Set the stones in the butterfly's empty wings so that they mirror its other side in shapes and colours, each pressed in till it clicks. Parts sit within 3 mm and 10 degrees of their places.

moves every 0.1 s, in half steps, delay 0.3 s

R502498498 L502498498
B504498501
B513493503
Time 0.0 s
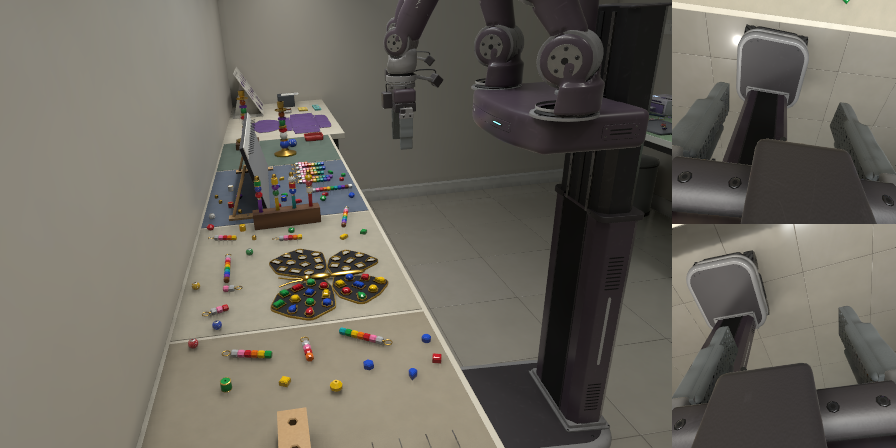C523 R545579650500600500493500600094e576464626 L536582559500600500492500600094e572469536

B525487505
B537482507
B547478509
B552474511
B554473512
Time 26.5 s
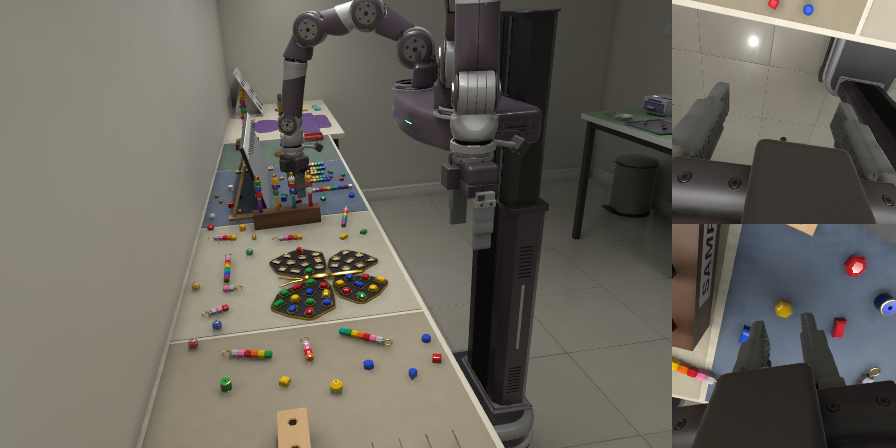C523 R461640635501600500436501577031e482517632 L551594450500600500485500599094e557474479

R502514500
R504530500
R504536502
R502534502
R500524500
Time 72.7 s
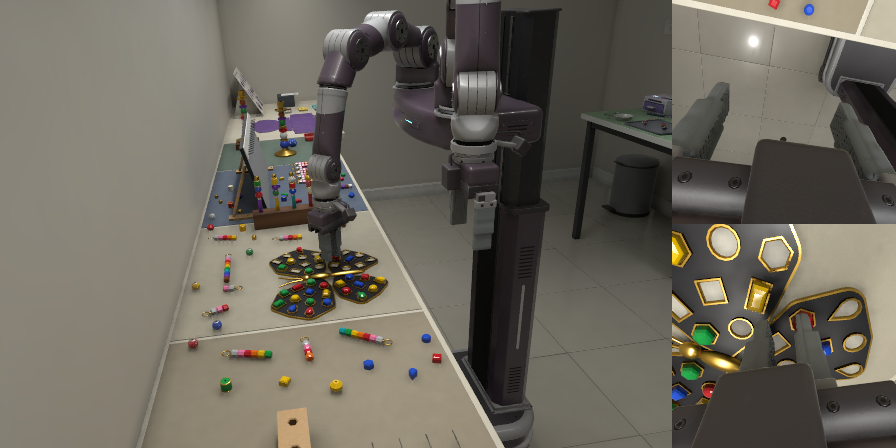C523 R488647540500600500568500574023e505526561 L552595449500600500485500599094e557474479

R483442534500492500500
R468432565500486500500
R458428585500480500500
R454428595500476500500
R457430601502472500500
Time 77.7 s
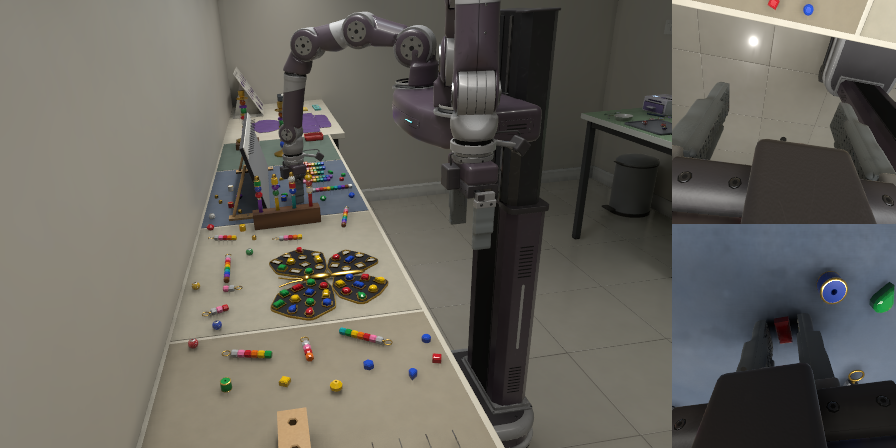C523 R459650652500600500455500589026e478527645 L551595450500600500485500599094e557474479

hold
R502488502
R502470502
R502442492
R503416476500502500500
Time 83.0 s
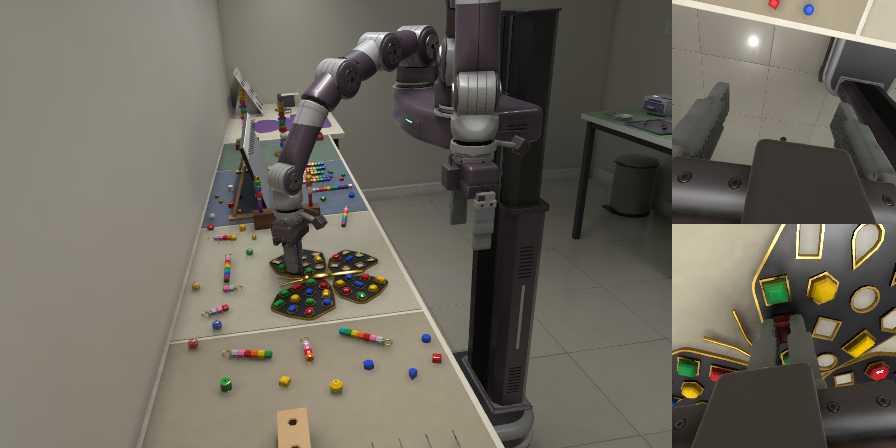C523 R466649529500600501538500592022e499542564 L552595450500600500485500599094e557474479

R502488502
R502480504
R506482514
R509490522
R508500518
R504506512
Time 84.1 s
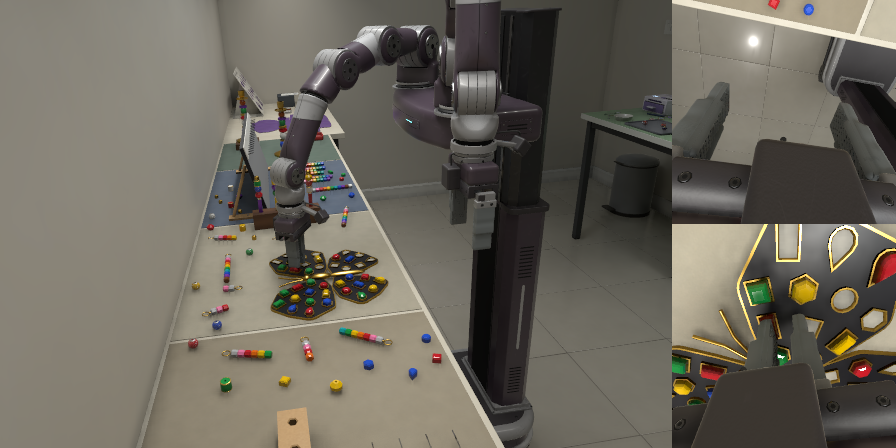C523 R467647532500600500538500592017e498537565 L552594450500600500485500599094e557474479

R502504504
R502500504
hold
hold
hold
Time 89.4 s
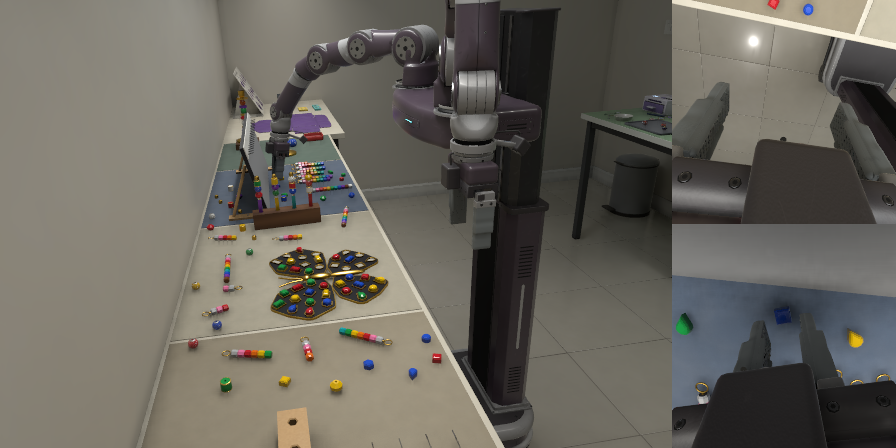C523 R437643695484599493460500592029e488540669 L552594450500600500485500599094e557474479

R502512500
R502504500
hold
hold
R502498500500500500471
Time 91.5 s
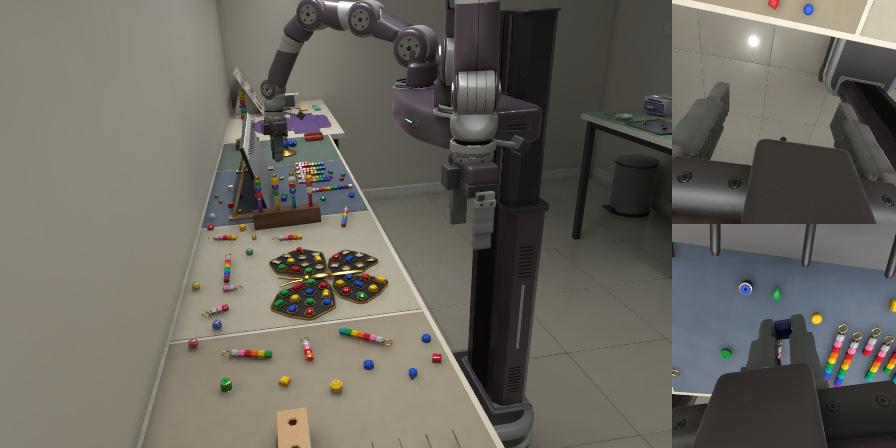C523 R444617668497600500456499590015e484507653 L551595450500600500485500599094e557474479

R529468379498492498500
R529470377498490498500
R529474377498490498500
R529482377498490500500
R531488377498490500500
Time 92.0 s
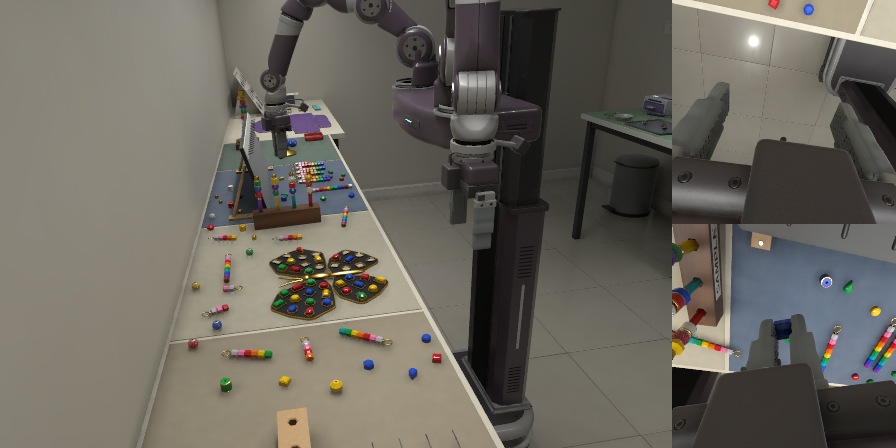C523 R451607636499600501450499586015e486491632 L552595450500600500485500599094e557474479

R531494377498492500500
R529506377498492498500
R529520379496490498500
R527540385496492500500
R527558393498492500500
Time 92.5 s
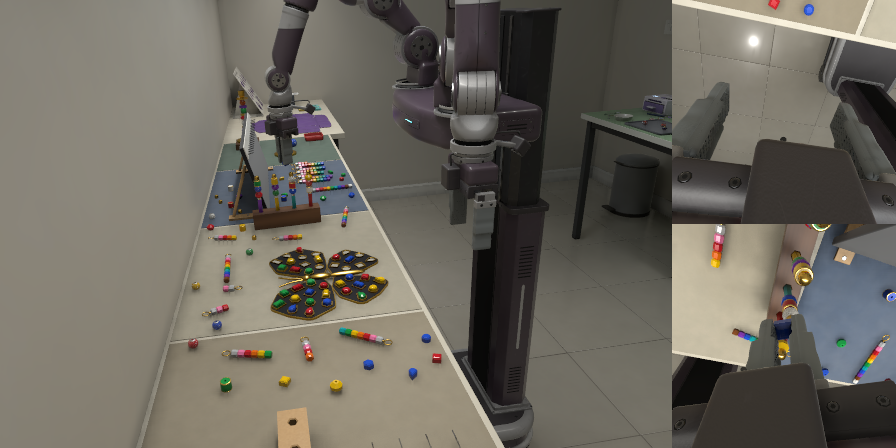C523 R458603603499600502443498582015e491485611 L552595450500600500485500599094e557474479

R525566397498492500500
R525570397498494500500
R525572397498494502500
R525572397496494502500
R523570397492494508500
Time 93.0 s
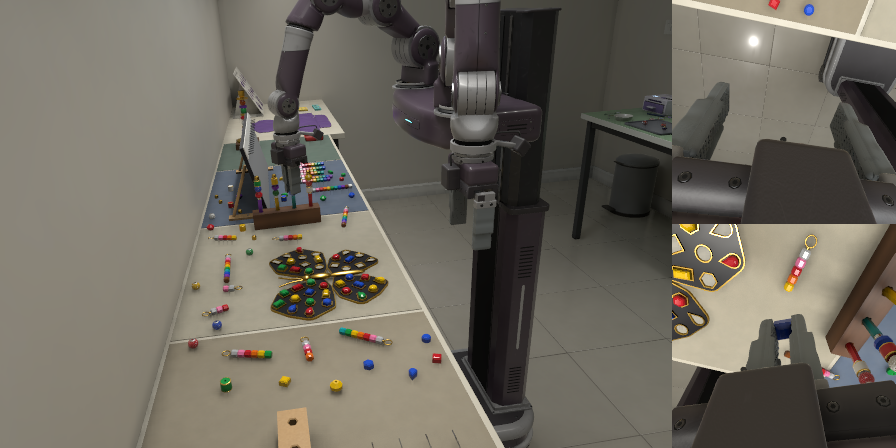C523 R465617573500600501436499577015e492496589 L551595449500600500485500599094e557474479

R521568398486496514500
R518562410482496516500
R516554428482498516500
R509544456488498512500
R504534482
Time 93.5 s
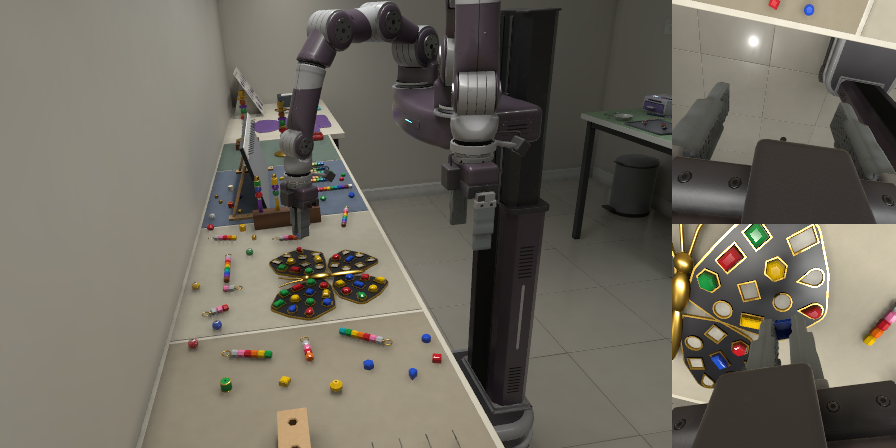C523 R470636545494600496433499574015e496515571 L552595449500600500485500599094e557474479

R502520498498500502500
hold
hold
hold
hold
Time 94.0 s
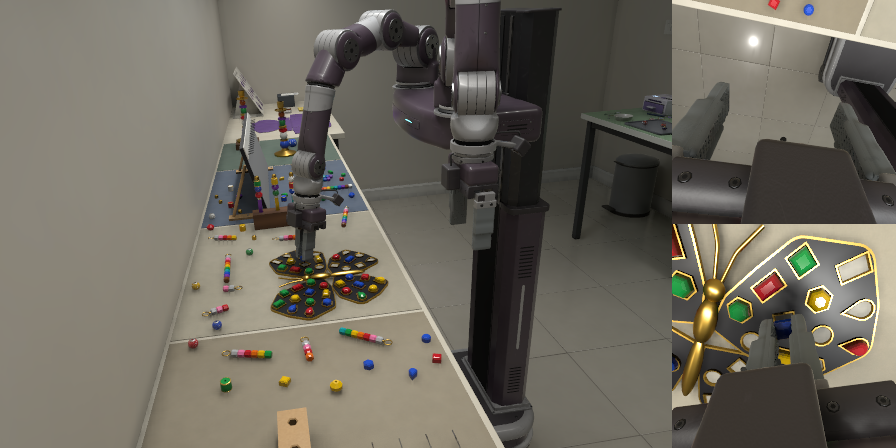C523 R471645537487599489432500573015e500526565 L551595450500600500485500599094e557474480

hold
hold
R500498504
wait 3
R502504500
R502510500500502500500
R502512500
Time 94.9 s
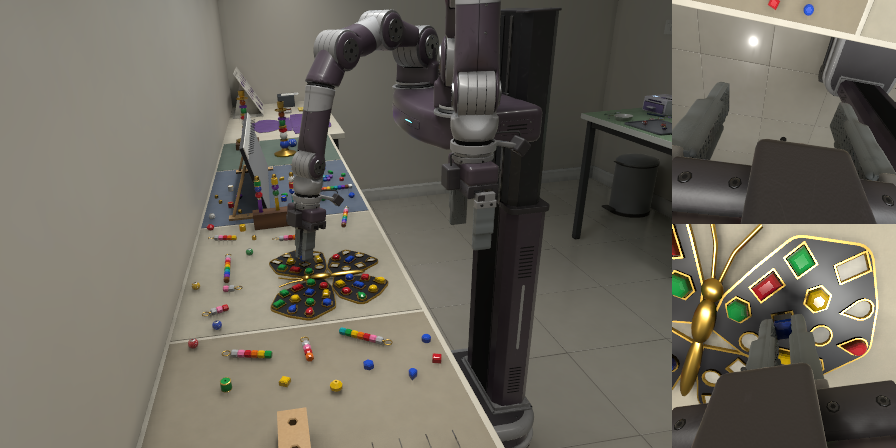C523 R471645537487599489432500573015e500526566 L552595450500600500485500599094e557474479

R500510500
R500508502
R502506502
hold
hold
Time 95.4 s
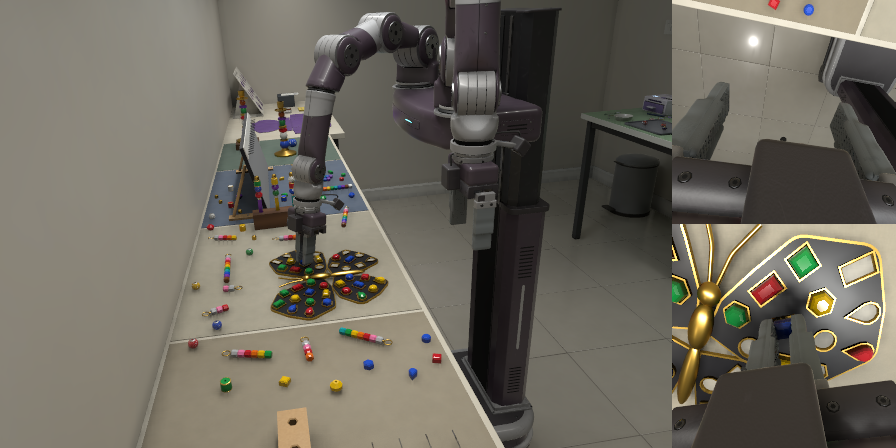C523 R471648537487599489433500574015e500529565 L552595450500600500485500599094e557474479

hold
R502502502500500500510
R502502502498500500506
R500500502
R500498502500500500500
R502494502504500496500
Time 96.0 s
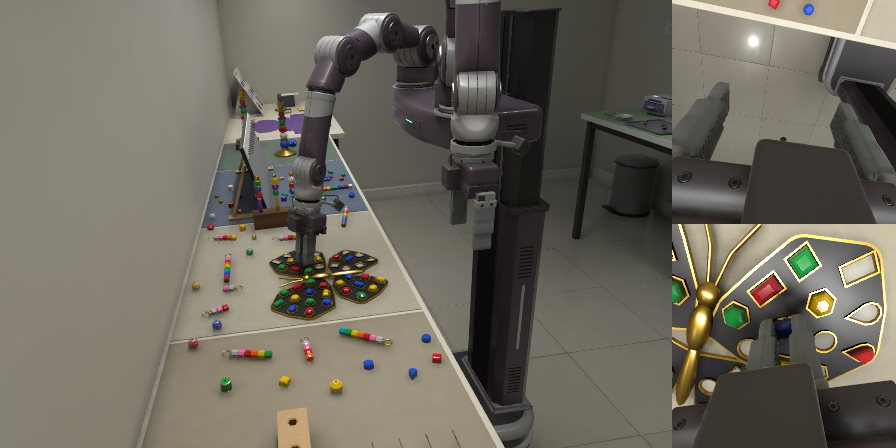C523 R471649537487599489433500574025e500529565 L552595450500600500485500599094e557474479

R502486502510500490500
R502484502514500484500
R502488502514500482500
R510492498512500486500
R524494493
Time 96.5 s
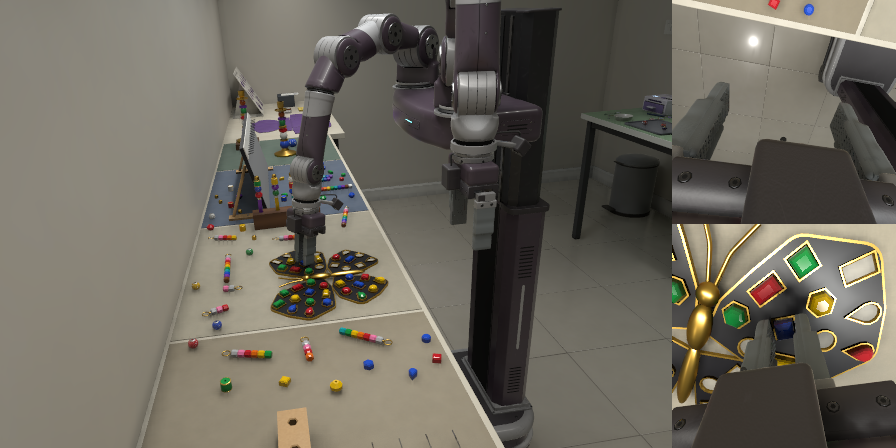C523 R471648537491599492433500574021e499529565 L552595450500600500485500599094e557474479

R526498491
R518502494
R506510498
R500524502
R500528504
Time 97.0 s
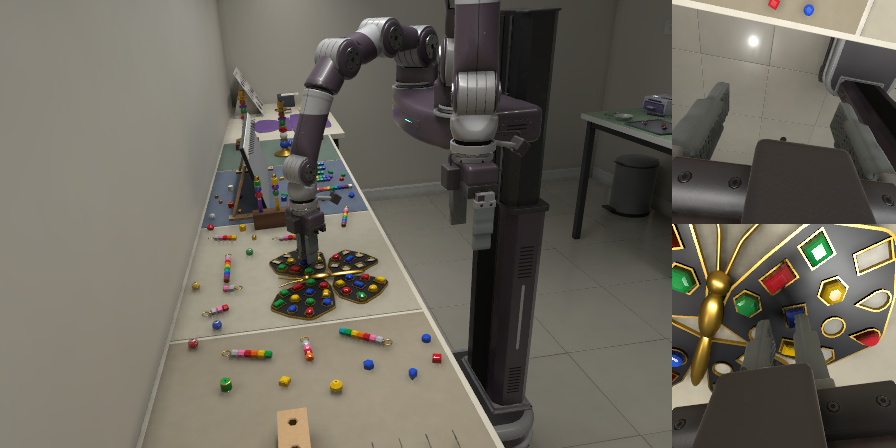C523 R475646535500600501433500574021e501531563 L551595449500600500485500599094e557474479

R502528504
R502520504
R502506504
R502500504
R502498504
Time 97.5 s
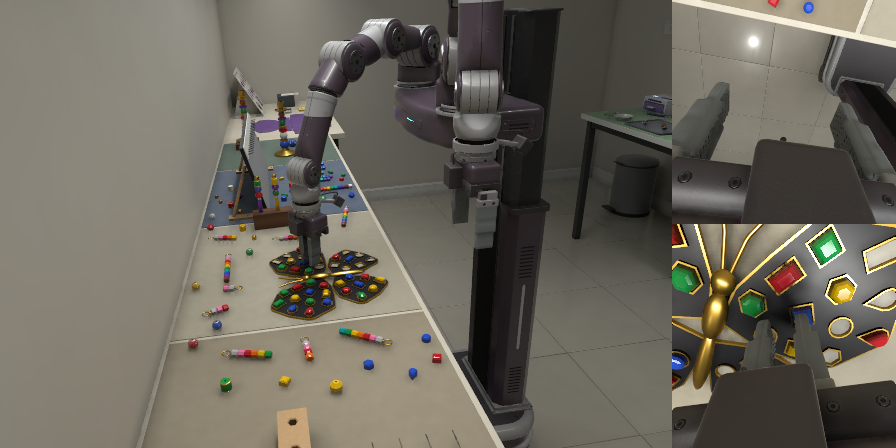C523 R475647535498600500433498574021e501533563 L553594450500600500485500599094e557474479

hold
hold
hold
hold
hold
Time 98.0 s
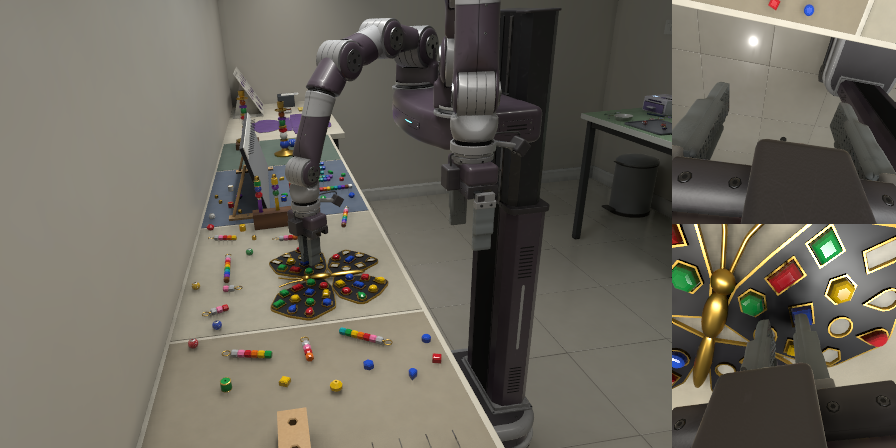C523 R475647535500600501433499574021e501531563 L551595449500600500485500599094e557474480

R500480504500500500510
R502458510
R505442540
R510438576
R512436598
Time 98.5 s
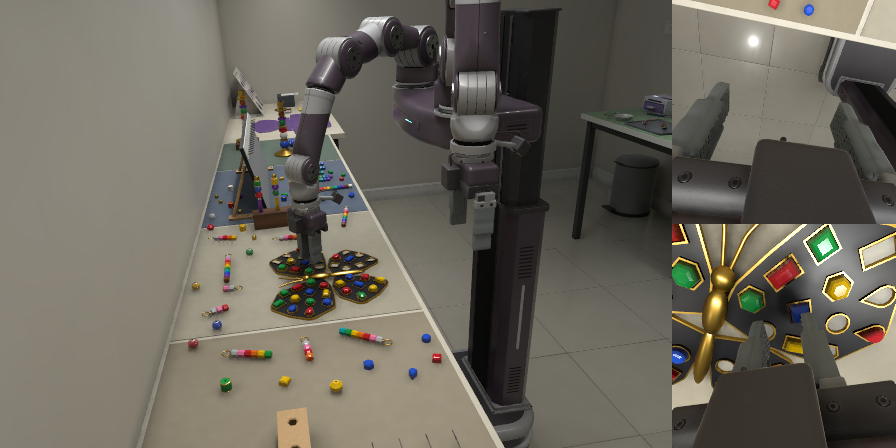C523 R475644535500600500433500574031e501530563 L551595449500600500485500599094e557474479

R513436608
R515436610504500496500
R517436610506500492500
R517436612506498488500
R517436612506498488500
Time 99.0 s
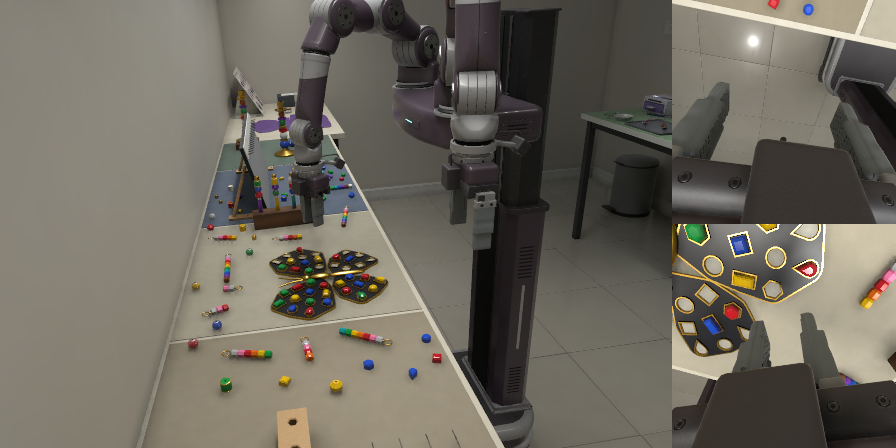C523 R478628558500600500433500574031e498508573 L552595450500600500485500599094e557474479

R517436612506500486500
R517436614506500486500
R517444616502500488500
R517456618498500490500
R517478620496500494500
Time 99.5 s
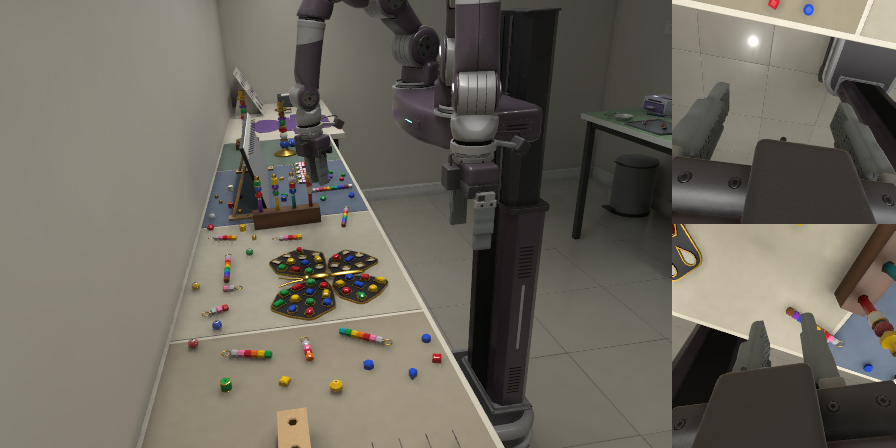C523 R482611587510599504432504573031e496489592 L552595450500600500485500599094e557474479

R517500622496498496500
R515520622496498498500
R513534622494500500500
R515540620494500502500
R515540620494500502500
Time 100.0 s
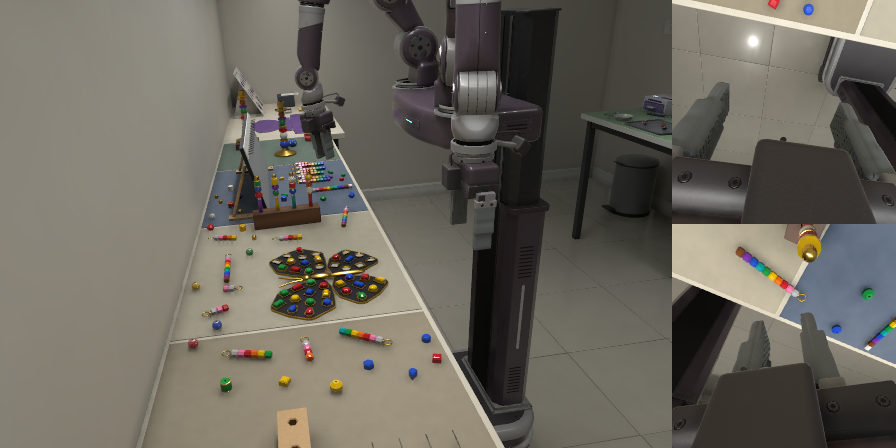C523 R487604618516599500432511572031e496481617 L552595450500600500485500599094e557474479

R513540620496498502500
R515542620496498504500
R513542620498500508500
R513542620502500510500
R513542622506498510500
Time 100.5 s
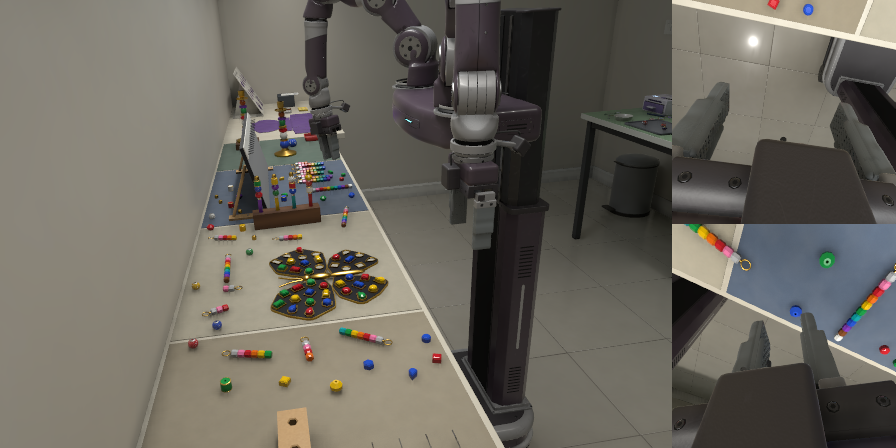C523 R490615650514599493432515571031e495489645 L552594450500600500485500599094e557474479

R511540622508498512500
R511540622510500512500
R511542622512500510500
R511542620512500508500
R513538616508500506500
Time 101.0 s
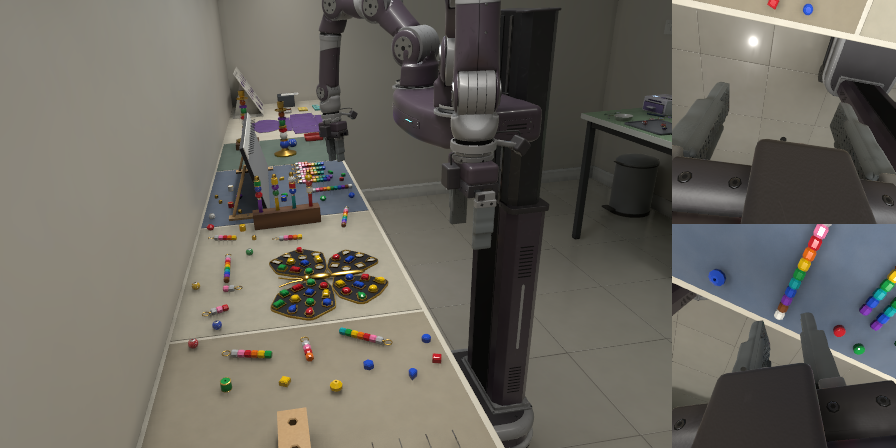C523 R493626682505600494430508571031e503501670 L552594450500600500485500599094e557474479

R513534604
R510530584
R507530554
R503528526
R500516508
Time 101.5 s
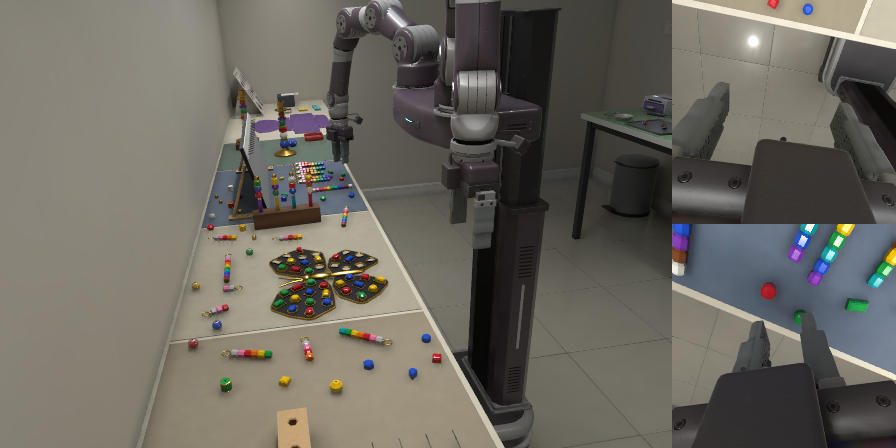C523 R497637712500600499430501571031e512515685 L552594450500600500485500599094e557474479

R500504502
hold
hold
hold
hold
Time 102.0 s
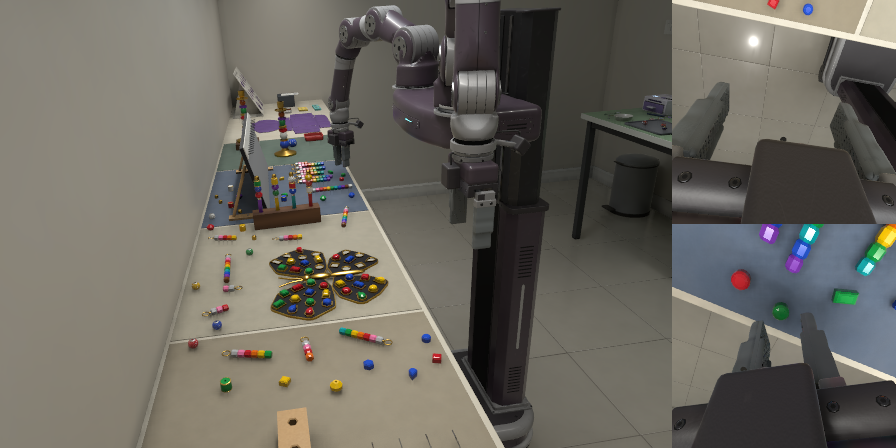C523 R497641717500600500430500571031e514523688 L552594450500600500485500599094e557474479

R500500498
hold
R500498498
R500498498
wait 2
R502514498500492500500
R504530496500486500500
R504536496500488500500
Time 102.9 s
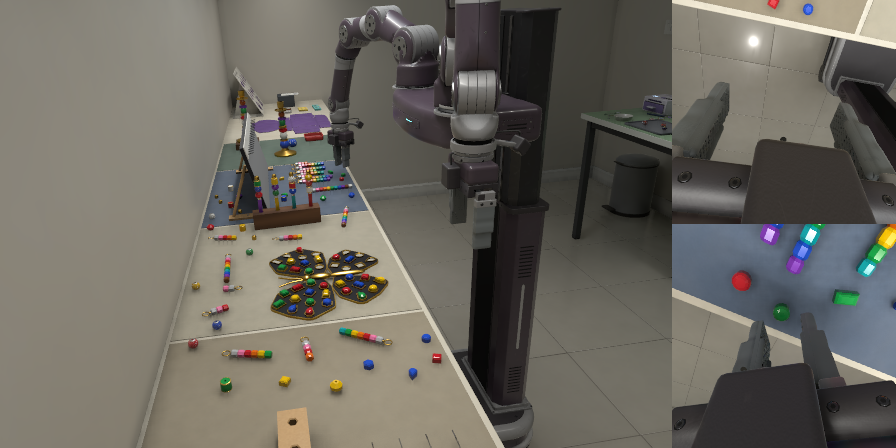C523 R497641717500600500430500571031e513523688 L552594450500600500485500599094e557474479

R502534498502494500500
R502524498
R500512498
R500504500
hold
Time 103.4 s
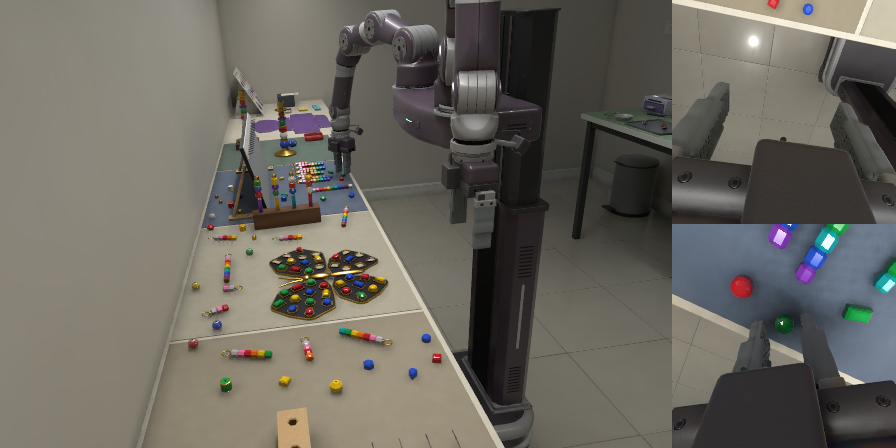C523 R497649716500600500425500566031e513530688 L552594450500600500485500599094e557474479

hold
hold
R500498498500500500469
hold
hold
hold
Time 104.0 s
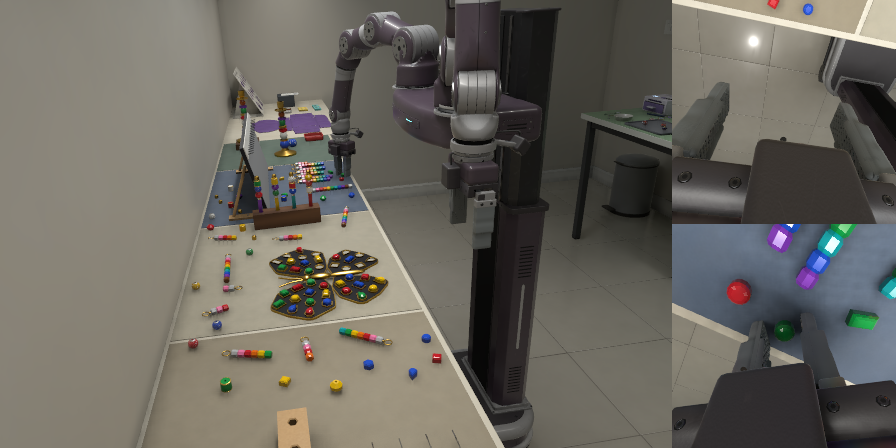C523 R497651716500600500425500566031e513532688 L552594450500600500485500599094e557474479

R502488500
R502468500
R500448482
R501436448498498500500
R502438414496496498500
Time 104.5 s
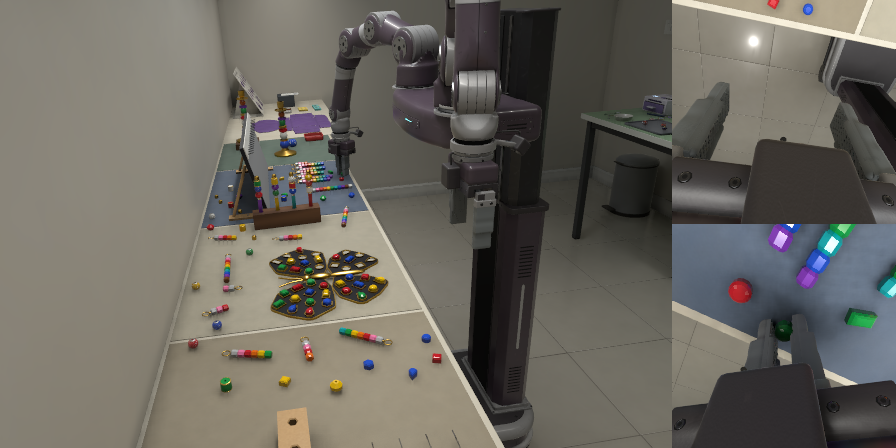C523 R497649716500600500425500566017e513531688 L552594450500600500485500599094e557474479

R501450388492494494500
R499458376490494492500
R499462372488492490500
R499462372488492488500
R499462374488492488500
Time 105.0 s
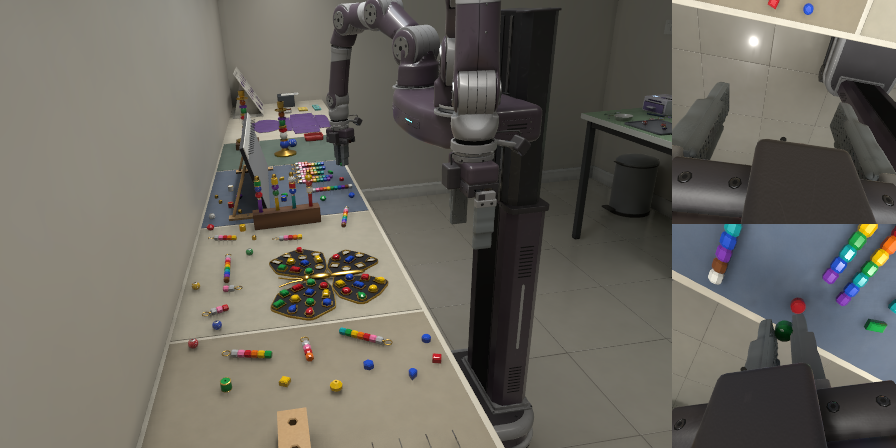C523 R497634696502600498423503563017e510512682 L552594450500600500485500599094e557474479

R495462376492492490500
R493462376496490492500
R491462378500490494500
R491462378502490496500
R489462380504488498500
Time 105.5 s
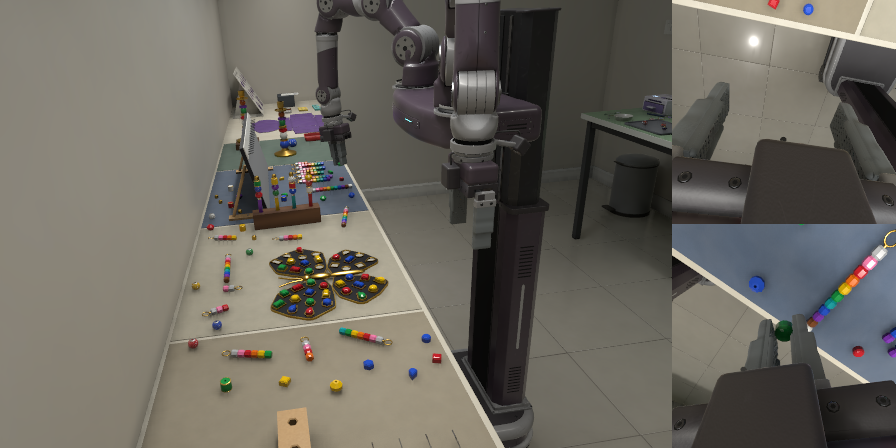C523 R496624663512599492419514557017e499500663 L552594450500600500485500599094e557474479

R485462380504488498500
R483464380504490498500
R481466381504490498500
R481474379504488500500
R477490377504488500500
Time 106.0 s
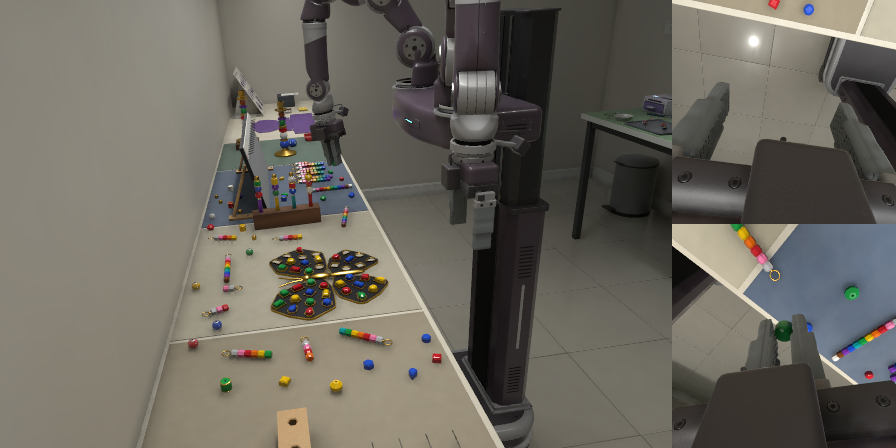C523 R492614630515599499414514549017e493489633 L552595450500600500485500599094e557474479

R475512379502490502500
R473536385500492506500
R471552387498492510500
R471560389494492512500
R471564391492492514500
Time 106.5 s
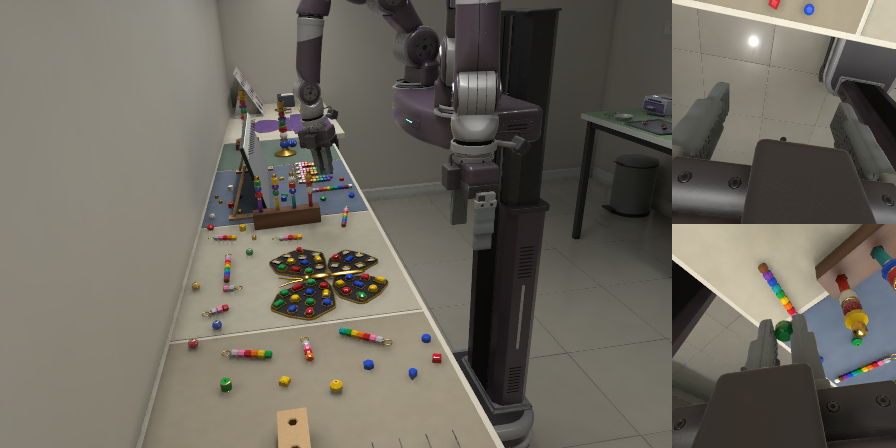C523 R485612598514599506410510541017e495487603 L552595449500600500485500599094e557474479

R469564391492492514500
R467564391492494512500
R467562393492494508500
R470558403494494506500
R476552417
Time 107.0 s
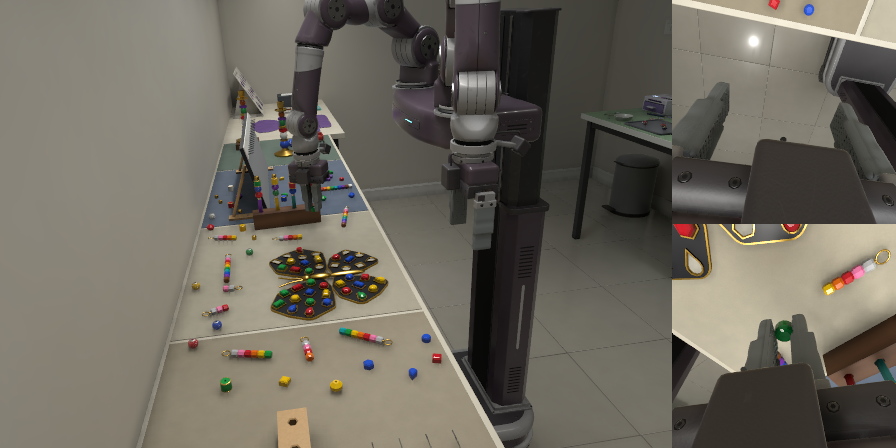C523 R476628568503600503406502535017e495504582 L552595450500600500485500599094e557474479

R483546442
R491540472498498502500
R498528492
hold
hold
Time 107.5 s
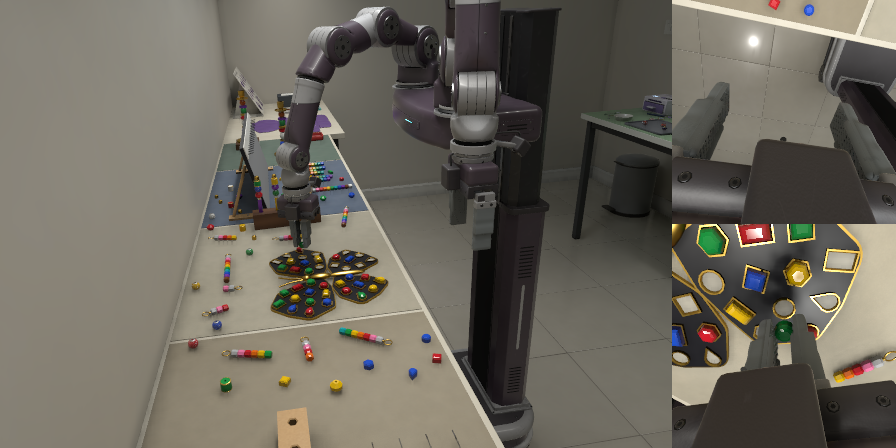C523 R469643547500600501405500532017e496524570 L551595449500600500485500599094e557474479

hold
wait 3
R502500504
hold
hold
hold
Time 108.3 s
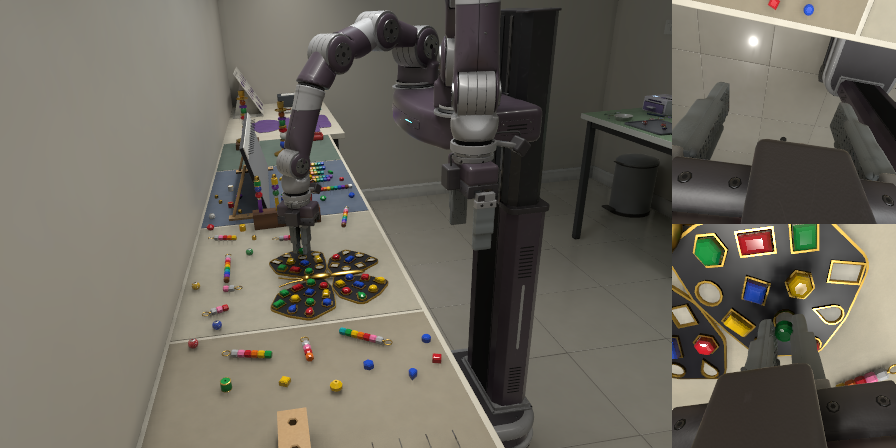C523 R469645547500600500405500531017e496528570 L552595450500600500485500599094e557474479

R500504502
R498510500
R498512500
R500510502
R502508502
R502504502
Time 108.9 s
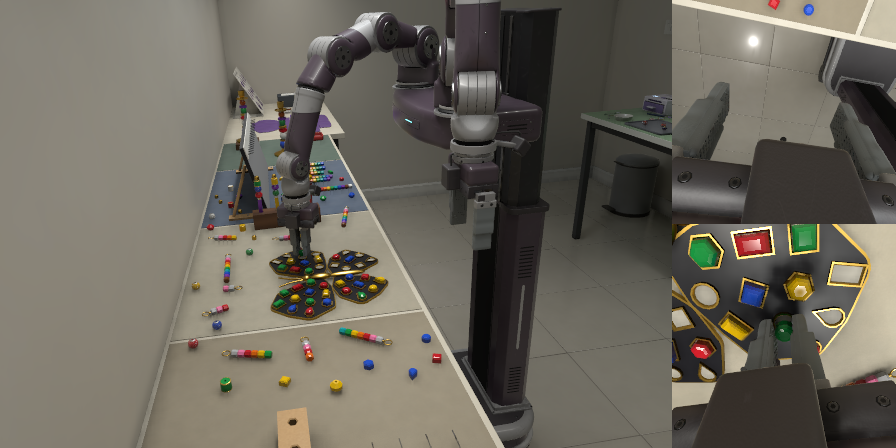C523 R469647547500600501405500531017e496530570 L552595450500600500485500599094e557474479

R502502502
hold
hold
R502500502500498500510
R502500502500498500506
hold
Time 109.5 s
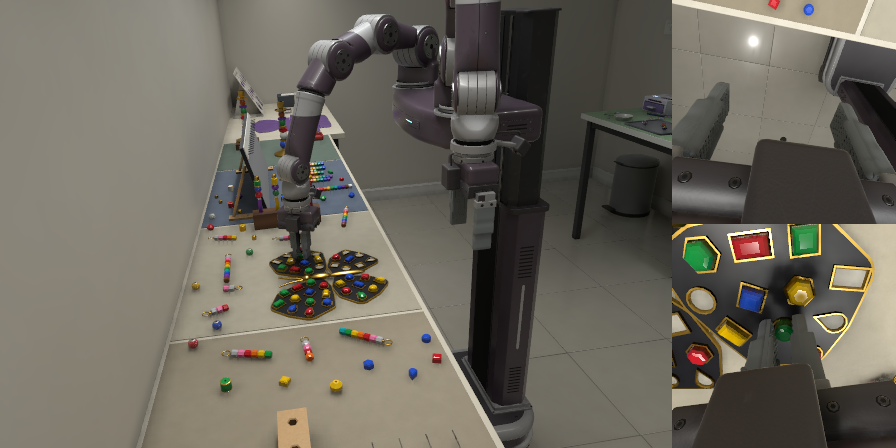C523 R469649547500600500405499531017e496532570 L552595450500600500485500599094e557474479

hold
R500492502
R502480502
R494478504
R480486510
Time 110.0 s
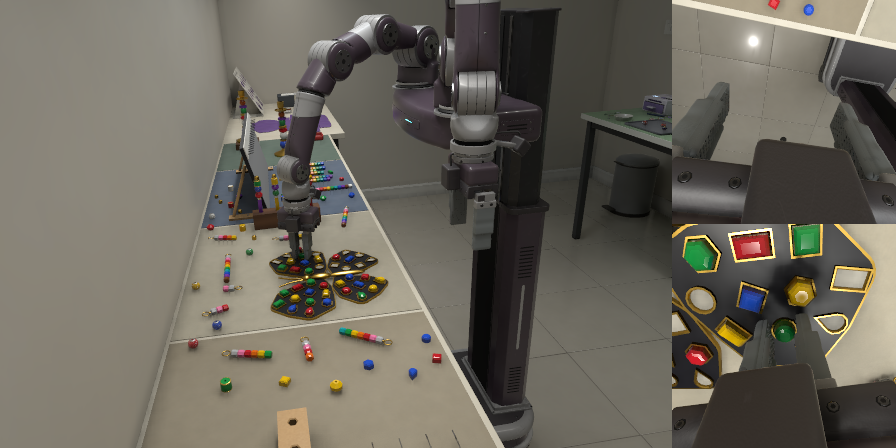C523 R469649547500600500405500530023e496532570 L551595450500600500485500599094e557474479

R476496511
R486502508
R496512504
R500524502
R504526502
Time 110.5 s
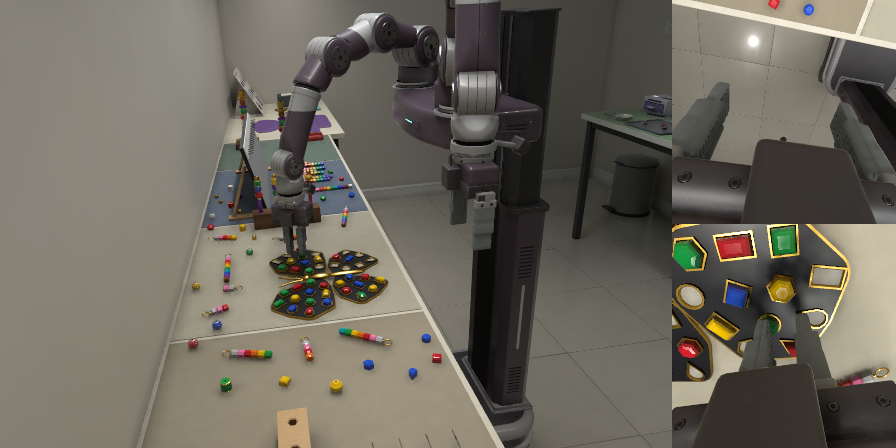C523 R465646548500600500405500530023e494530571 L551595450500600500485500599094e557474479

R504526504
R502518502500502500500
R502506502
R502500502
R502498502
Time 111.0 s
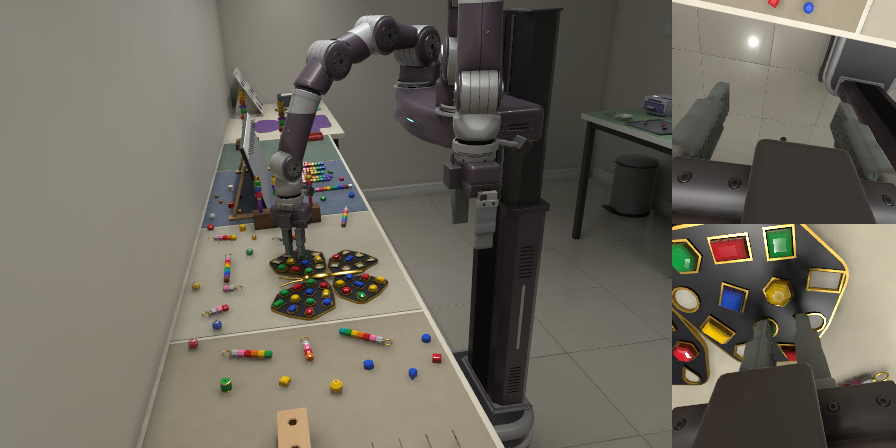C523 R465647548500600500405500530022e493532572 L552594450500600500485500599094e557474479

hold
hold
hold
hold
R502478504500500500508
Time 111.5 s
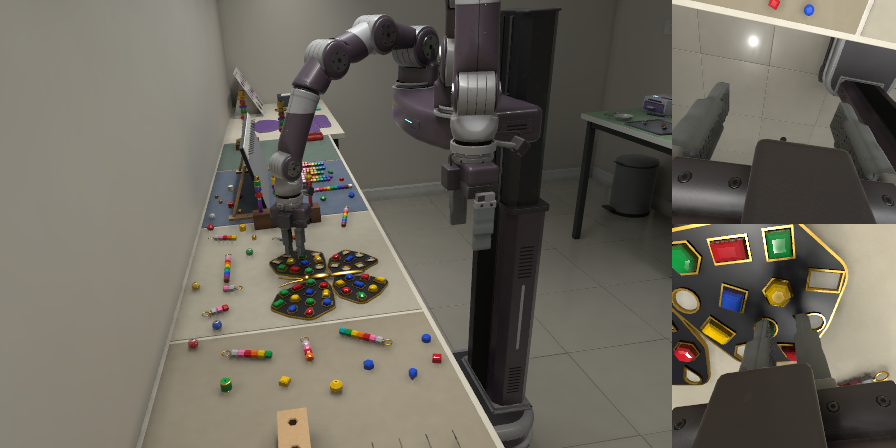C523 R465647548500600500405500531022e494531572 L552595449500600500485500599094e557474479

R500456510
R497436536
R494424568
R492418590500502500500
R492416600
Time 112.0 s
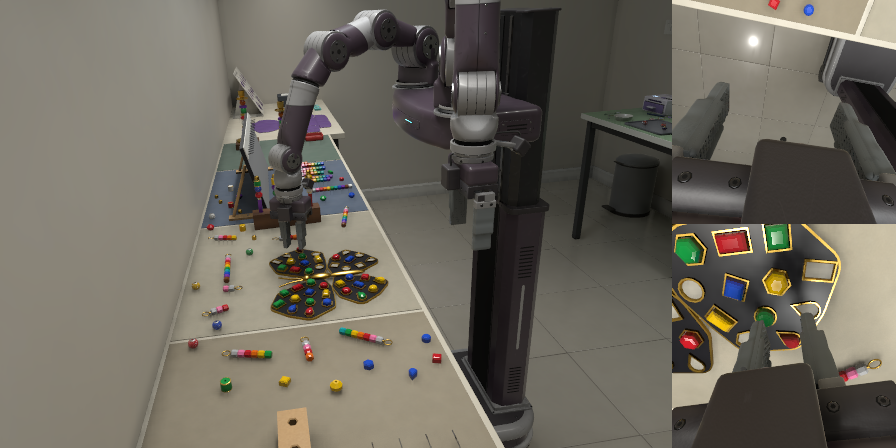C523 R465641550500600500405500531030e494527572 L551595449500600500485500599094e557474479

R491416602502504500500
R491416602502504498500
R491418602502504498500
R491422606
R491436614502504500500
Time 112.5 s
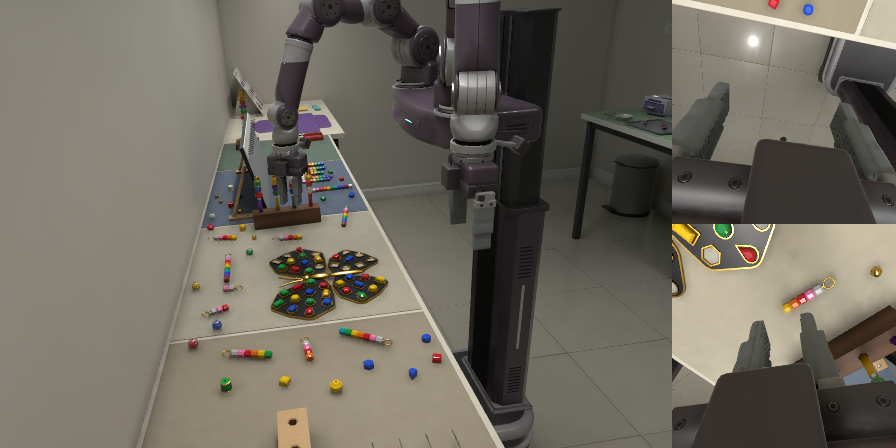C523 R462619574499600499406499533030e492502587 L551595450500600500485500599094e557474479

R489454622502504500500
R489476628502506498500
R487494630502506498500
R487512630502506500500
R489526630
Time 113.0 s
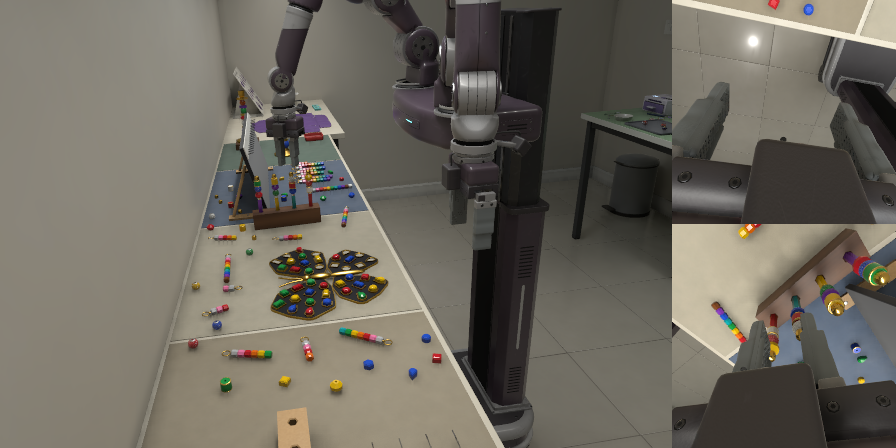C523 R460603603499600500407499536030e494486608 L552595450500600500485500599094e557474479

R491542626502504500500
R489554620502506500500
R489562618
R489564616502504502500
R489562616502504502500
